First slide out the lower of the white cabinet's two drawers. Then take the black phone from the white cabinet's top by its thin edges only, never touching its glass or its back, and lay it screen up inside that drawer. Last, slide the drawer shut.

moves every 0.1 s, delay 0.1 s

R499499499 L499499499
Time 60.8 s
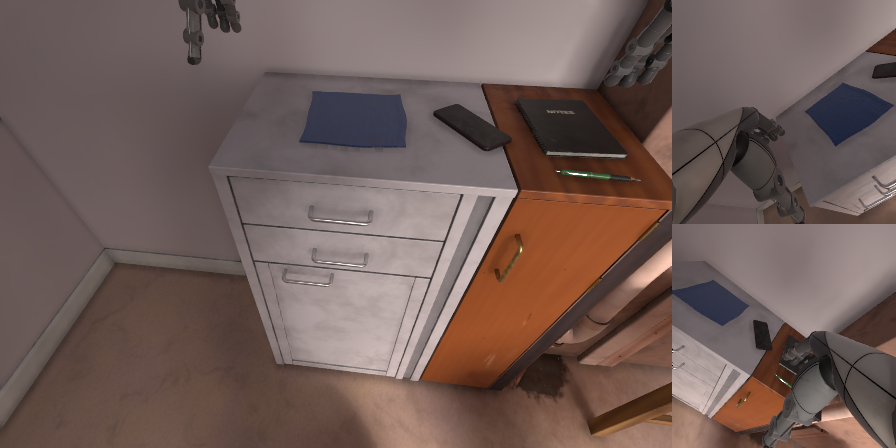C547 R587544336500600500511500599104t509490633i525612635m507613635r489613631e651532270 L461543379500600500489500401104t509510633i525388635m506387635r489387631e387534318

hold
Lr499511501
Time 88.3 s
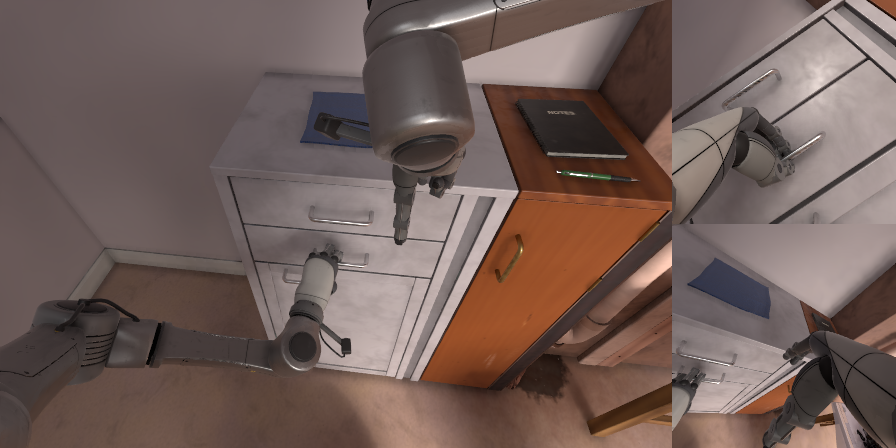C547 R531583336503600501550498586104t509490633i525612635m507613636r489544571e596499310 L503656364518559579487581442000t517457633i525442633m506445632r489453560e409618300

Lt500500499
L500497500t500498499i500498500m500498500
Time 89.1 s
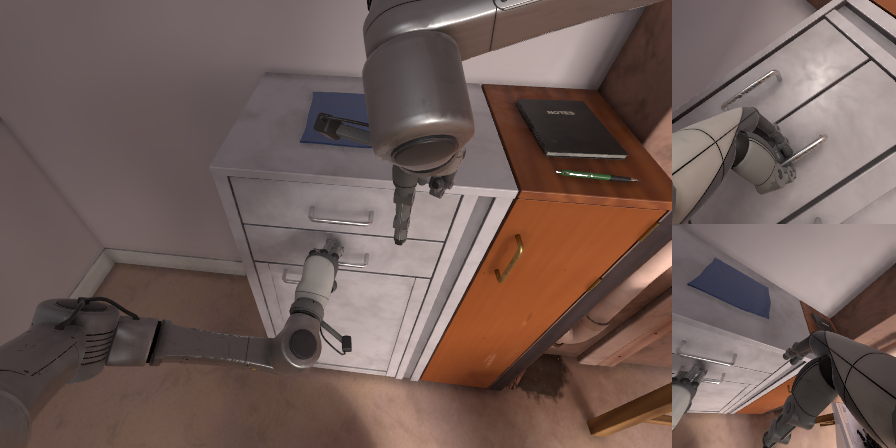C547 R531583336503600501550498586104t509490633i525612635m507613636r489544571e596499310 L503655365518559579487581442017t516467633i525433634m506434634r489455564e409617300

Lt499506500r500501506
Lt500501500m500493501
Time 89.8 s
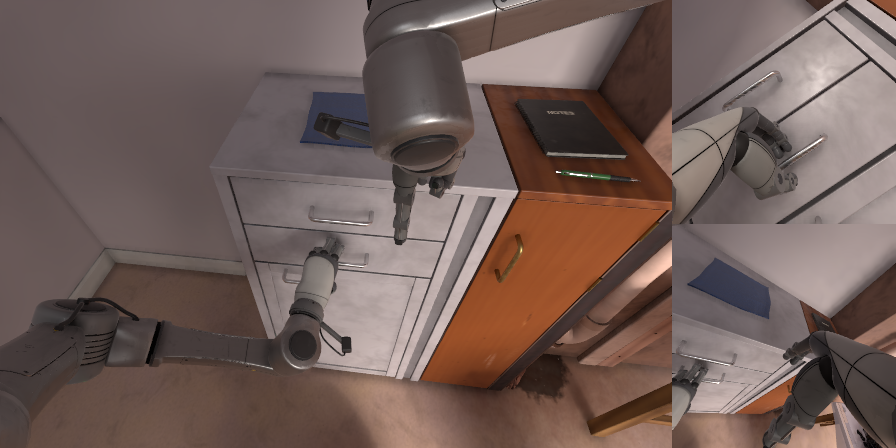C547 R531583336503600501550498586104t509490633i525612635m507613636r489544571e596499310 L502654364518559579487581442033t515474634i526426635m507423636r489457571e407617300

L496482470m500502500e489500492
L495477460m500504499e488501490
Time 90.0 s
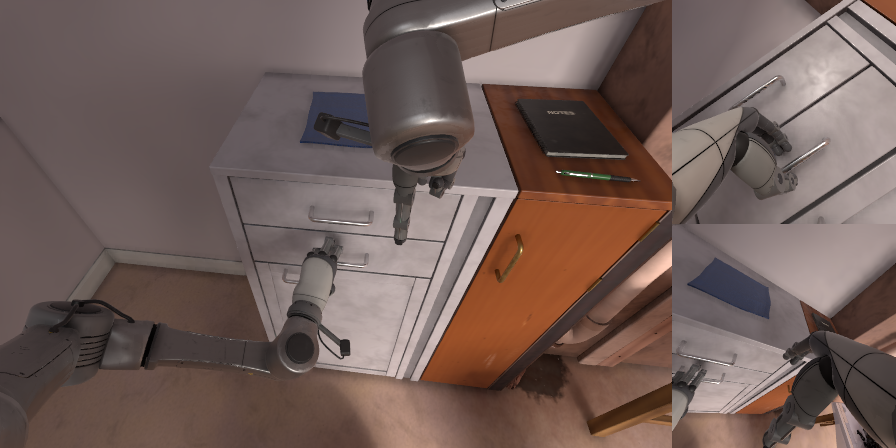C547 R531583336503600501550498586104t509490633i525612635m507613636r489544571e596499310 L502651359518559578487581442035t515474634i526426635m507421636r489457571e405617298

L495476454e489504487
L497478456e492506486
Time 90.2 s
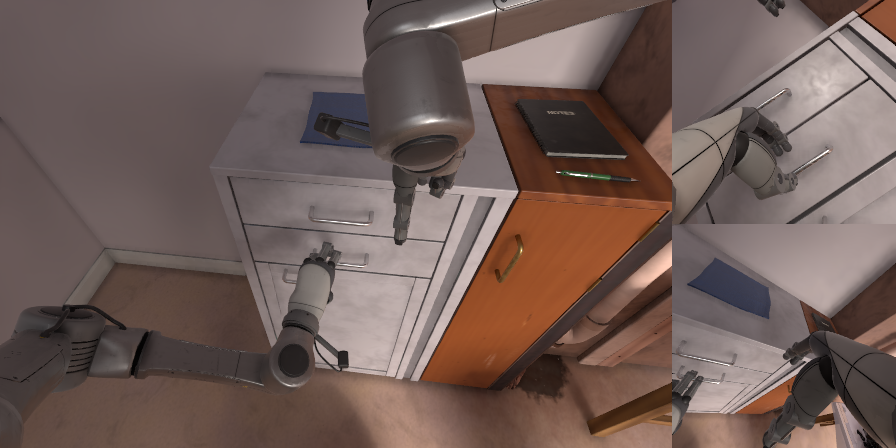C547 R531583336503600501550498586104t509490633i525612635m507613636r489544571e596499310 L501647353518559578487581442033t515474634i526426635m507423636r489457571e404617297

L498482464e496506488
L499488477e498504493
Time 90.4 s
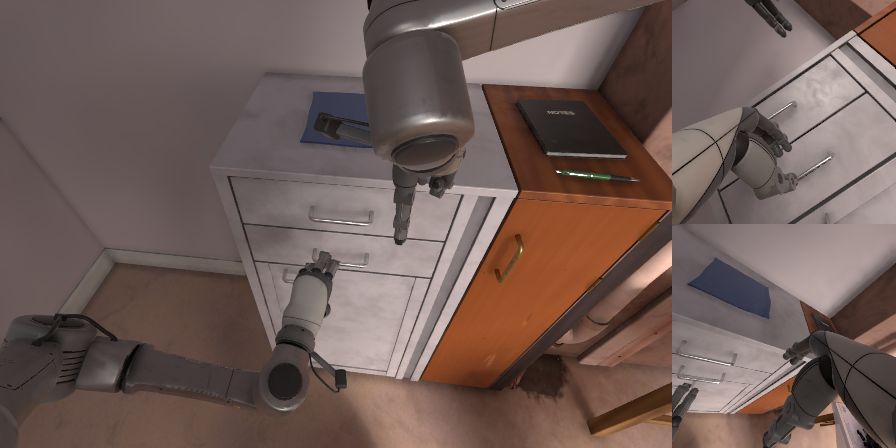C547 R531583336503600501550498586104t509490633i525612635m507613636r489544571e596499310 L500643344518559578487580442033t515474634i526426635m507425635r489457571e402619294

hold
hold
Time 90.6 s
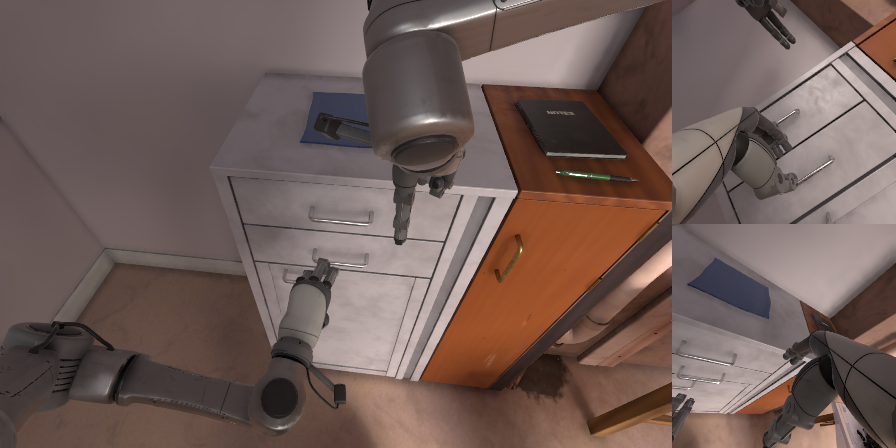C547 R531583336503600501550498586104t509490633i525612635m507613636r489544571e596499310 L500640338518559578487581442033t515474634i526426635m507425635r489457571e401620292

hold
L500499499
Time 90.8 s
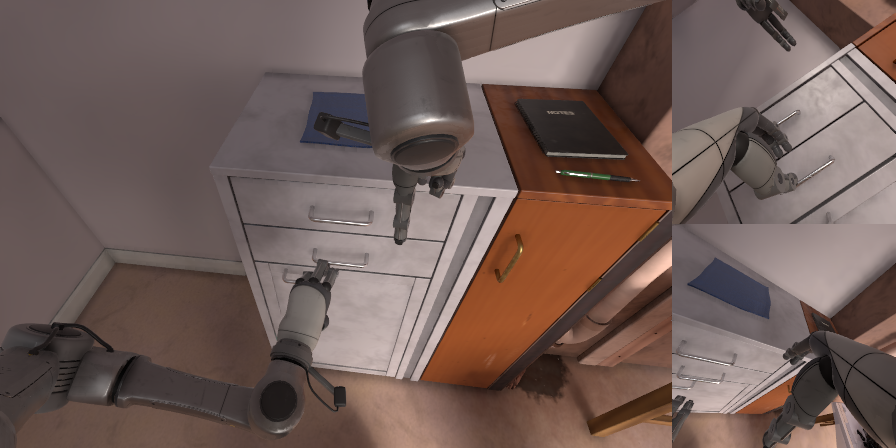C547 R531583336503600501550498586104t509490633i525612635m507613636r489544571e596499310 L500640338518559578487581442033t515474634i526426635m507425635r489457571e401620292

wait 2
L501499498
hold
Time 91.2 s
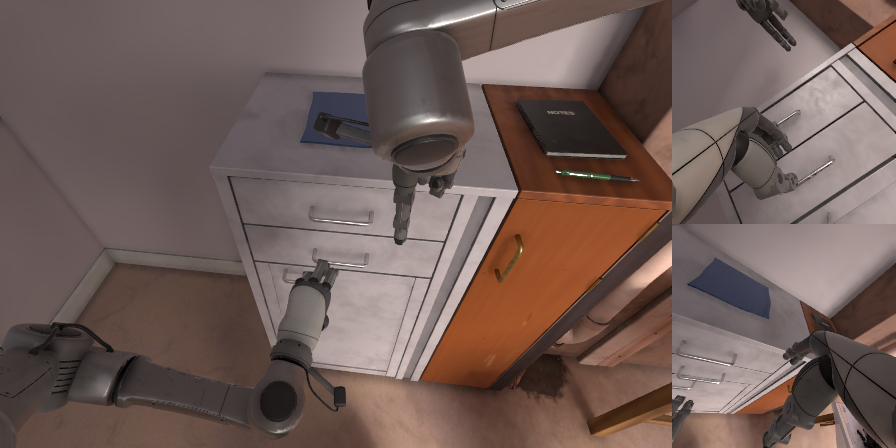C547 R531583336503600501550498586104t509490633i525612635m507613636r489544571e596499310 L500640338518559579487581442033t515474634i526426635m507425635r489457571e401620292

hold
hold
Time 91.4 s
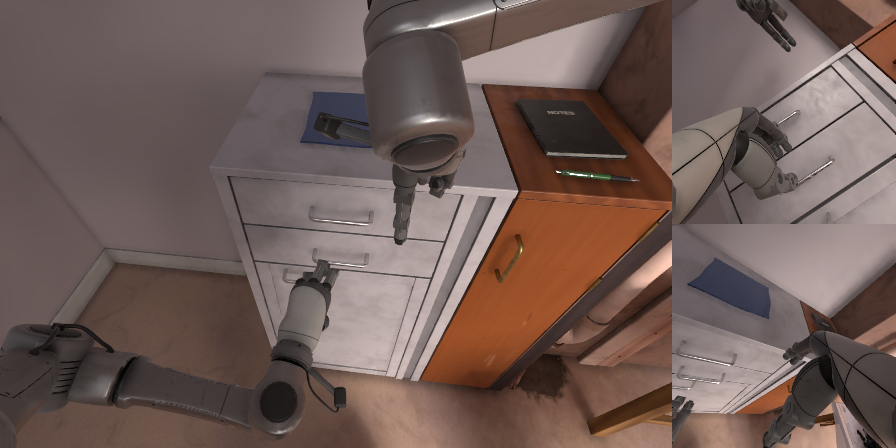C547 R531583336503600501550498586104t509490633i525612635m507613636r489544571e596499310 L500640338518559579487581442033t515474634i526426635m507425635r489457571e401620292

hold
hold
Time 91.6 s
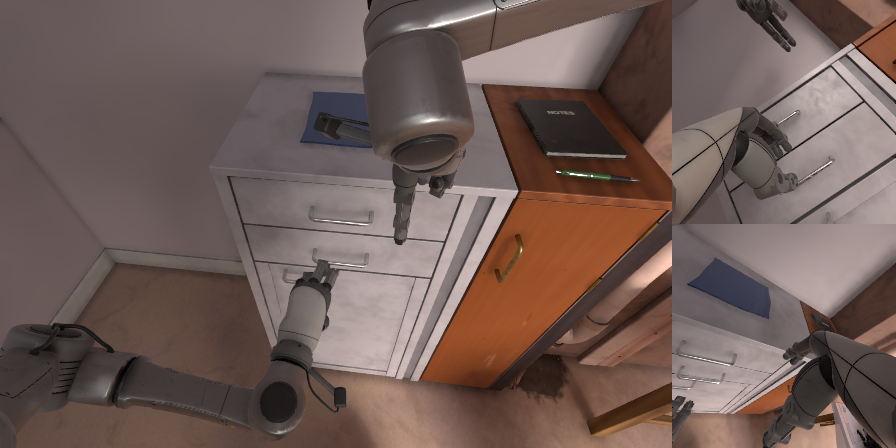C547 R531583336503600501550498586104t509490633i525612635m507613636r489544571e596499310 L500640338518559579487581442033t515474634i526426635m507425635r489457571e401620292

hold
hold
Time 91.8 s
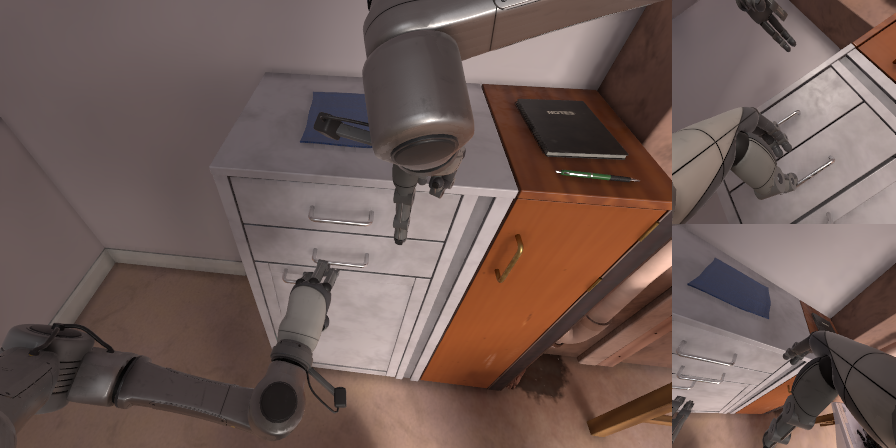C547 R531583336503600501550498586104t509490633i525612635m507613636r489544571e596499310 L500640338518559579487581442033t515474634i526426635m507425635r489457571e401620292

hold
hold
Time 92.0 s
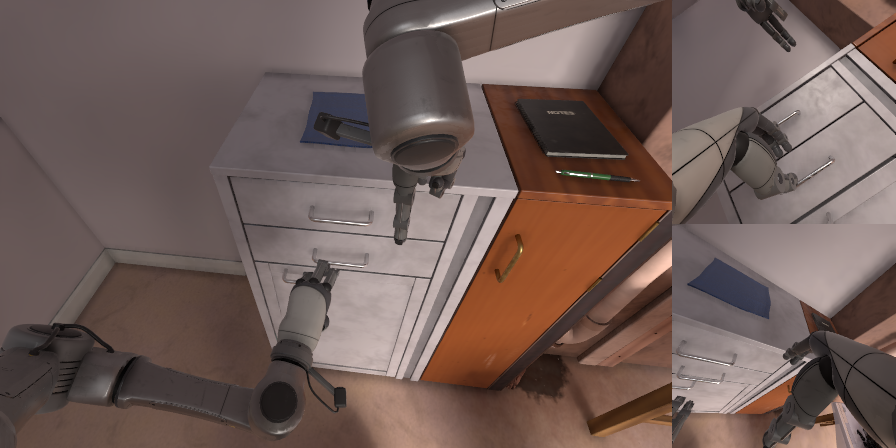C547 R531583336503600501550498586104t509490633i525612635m507613636r489544571e596499310 L500640338518559579487581442033t515474634i526426635m507425635r489457571e401620292

done
